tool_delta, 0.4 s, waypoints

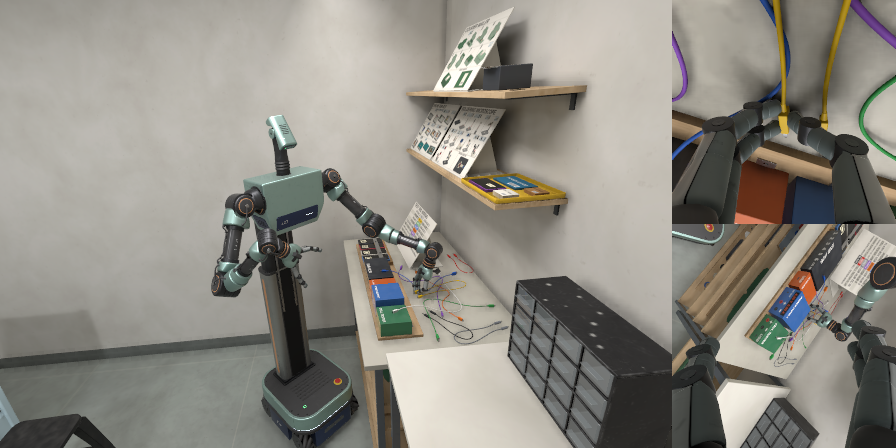R -149 634 1222, 54 70 47, 36 -69 63, 126, tips 0 -75 146, 12 74 147, -12 74 147. L 338 961 1520, -29 95 9, 25 17 -95, 3, tips 0 10 144, 12 -10 146, -12 -9 147. Base. Camera 1800, -3 35 93, 100 8 0

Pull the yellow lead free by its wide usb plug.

R501501500500500500500 L494496479500500500497t500489495i500511496m500511495 B500500500
